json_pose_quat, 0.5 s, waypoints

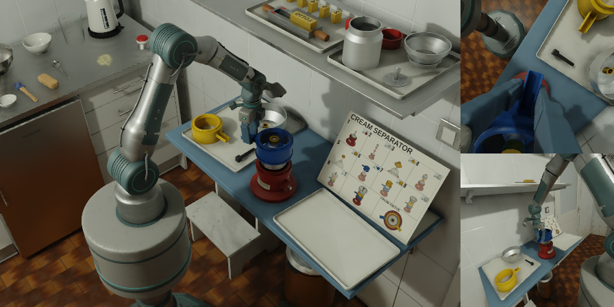R 511 98 206, 0 0 -100, 86 51 0, 25. Base. Camera -201 -1200 1449, 32 67 -67, 89 -46 -4
{"arm": {"position": [0.511, 0.098, 0.206], "rotation": [0.000, 0.493, 0.870, 0.000], "gripper": 0.025}, "base": [0.000, 0.000, 0.000]}

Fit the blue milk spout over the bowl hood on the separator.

{"arm": {"position": [0.510, 0.098, 0.159], "rotation": [0.003, 0.494, 0.870, -0.001], "gripper": 0.017}}
